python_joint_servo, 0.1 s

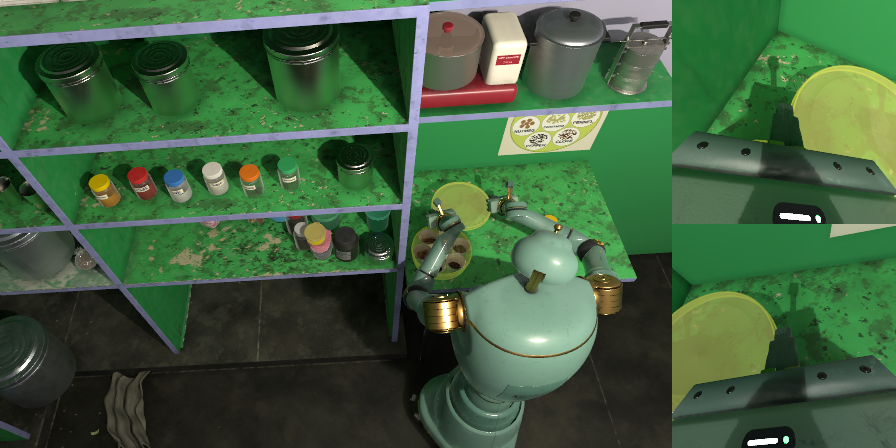R joints 58 27 -61 91 36 -73 -106, 652 -124 105, 80 10 -59, 12 -99 -1, 0. L joints 38 7 -35 97 17 -97 -107, 613 128 105, 79 14 -60, 16 -99 -2, 0. Torso joints 366. Base. Camera -581 540 1800, 58 -1 -82, -10 -99 -6
right.servo_j([1.009, 0.470, -1.072, 1.587, 0.629, -1.273, -1.845])
right.gripper.move(0.000)
left.servo_j([0.656, 0.130, -0.617, 1.693, 0.291, -1.691, -1.872])
left.gripper.move(0.000)
torso.move(0.366)
base.move(0.000, 0.000, 0.000)

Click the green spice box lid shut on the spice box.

right.servo_j([0.974, 0.491, -1.092, 1.722, 0.653, -1.303, -1.837])
left.servo_j([0.515, 0.133, -0.592, 1.901, 0.262, -1.841, -1.802])
